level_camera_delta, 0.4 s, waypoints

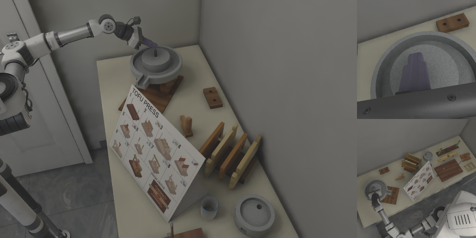R -111 781 1118, 81 57 13, 16 0 -99, 0. Base. Camera 1020, 0 75 66, 100 0 0

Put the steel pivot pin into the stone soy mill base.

R500511500500500500501
